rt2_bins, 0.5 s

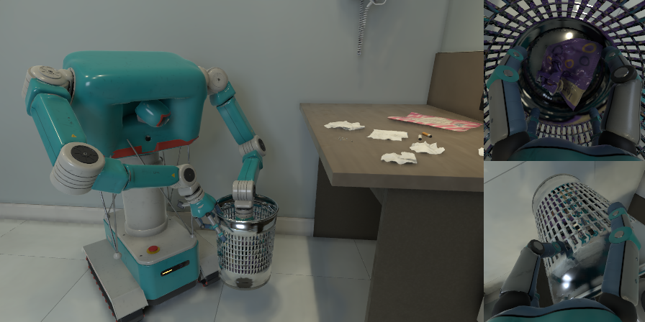R 386 93 381, 18 46 -87, 31 81 49, 0, tips 0 -8 121, 75 0 122, 0 3 122, -83 0 119. L 421 181 268, 14 -8 -99, 44 -89 14, 122, tips 0 68 123, 68 0 123, 0 -68 123, -68 0 123. Camera 1132 -400 898, -74 59 -31, 62 78 0

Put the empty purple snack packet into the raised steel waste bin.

0 128 128 112 128 128 128 255 128 128 128 128 128 128 128 128 128 128 128 128 128 129 171 128 128 128 8 128 128 128 128 128 128 128 128 128 128 128 128
